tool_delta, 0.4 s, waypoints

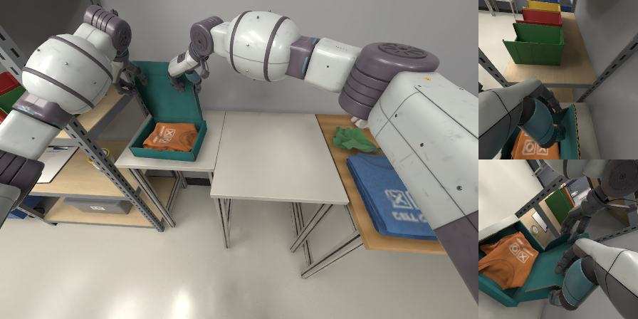R -204 341 694, -1 89 45, -99 -7 13, 40, tips 21 26 153, 30 85 153, 6 89 154. L -411 338 719, 28 79 55, 90 -42 15, 32, tips 22 -39 151, 31 -88 154, 6 -93 154. Base. Head 0 48. Camera 584, 0 74 67, 100 0 0

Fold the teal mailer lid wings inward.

R501508500500500493475t501515497i500494499m500495499 L490506505500500498498t500499500i499505499m500501500 B500500500
